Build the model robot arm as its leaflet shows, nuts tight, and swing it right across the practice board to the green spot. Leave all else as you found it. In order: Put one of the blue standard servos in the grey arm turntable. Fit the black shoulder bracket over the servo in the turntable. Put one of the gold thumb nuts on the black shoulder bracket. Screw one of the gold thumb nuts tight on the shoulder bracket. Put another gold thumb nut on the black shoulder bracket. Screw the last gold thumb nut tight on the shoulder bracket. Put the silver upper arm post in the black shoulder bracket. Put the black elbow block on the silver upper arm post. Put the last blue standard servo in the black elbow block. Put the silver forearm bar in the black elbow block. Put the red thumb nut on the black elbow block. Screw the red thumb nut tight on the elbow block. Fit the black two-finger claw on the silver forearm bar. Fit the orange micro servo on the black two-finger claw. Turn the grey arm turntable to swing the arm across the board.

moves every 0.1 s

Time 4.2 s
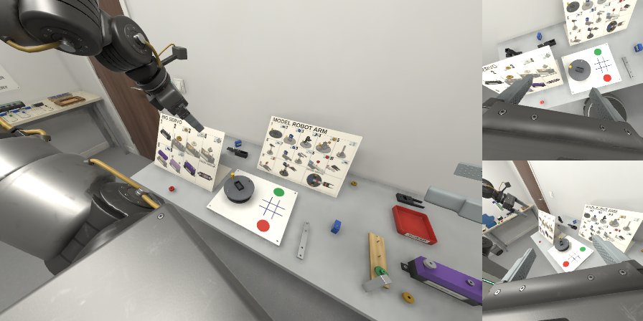C541 R573542290452531582587509548110e646557204 L463554362531584544555522420110e385497304 E543541

R500480500e500480500 L500480499e500479500
R500479500e500479500 L500479500e500479500
R500479500e500479500 L500478500e500479500
R500478500e500478500 L500478500e500479500
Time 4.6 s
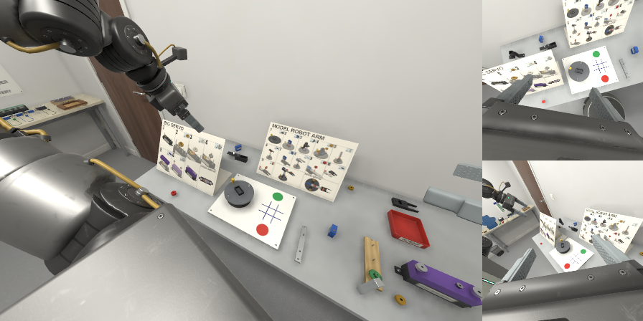C541 R573543290452531582587509548110e646557204 L463554362531584544555522420110e385497304 E543541

R500479500e500479500 L500479500e500479500
R500479499e500480500 L500480500e500479500
R500481499e500481500 L500481500e500480501
R500485500e500484499 L500484500e499482503
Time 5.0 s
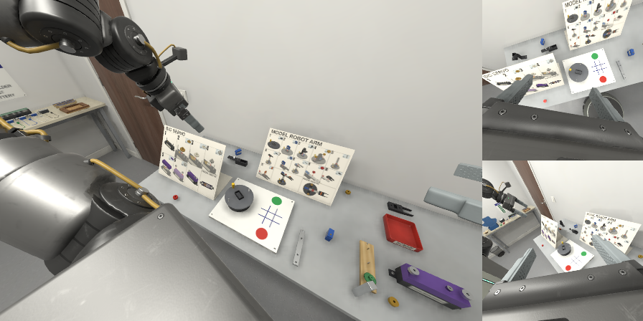C541 R573543289452531582587509548110e646558204 L463555362531584544555522420110e385497304 E543541

R500489500e500488499 L500489500e499486503
R500494500e500493500 L500494500e499492501
hold
hold
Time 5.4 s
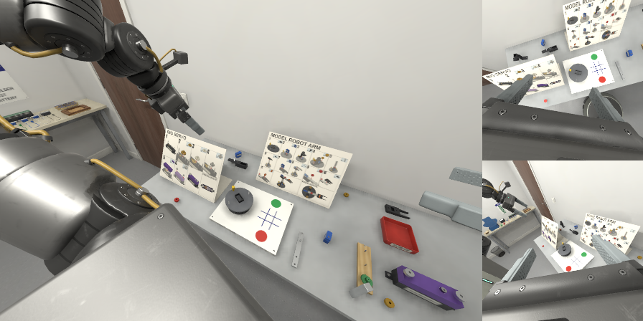C541 R573545289452531582587509548110e646559203 L463556362531584544555522420110e385498305 E543541

R500499500 E499500
E484504
E455511
E421519
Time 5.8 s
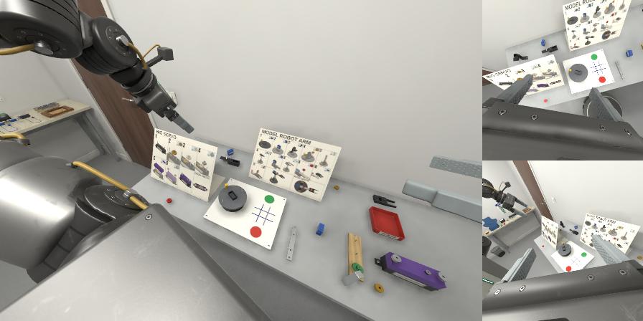C542 R566544297444531577582509556110e647559218 L450556358527584547563522425110e378497294 E537542

E394525
E384527
E394524
E423518
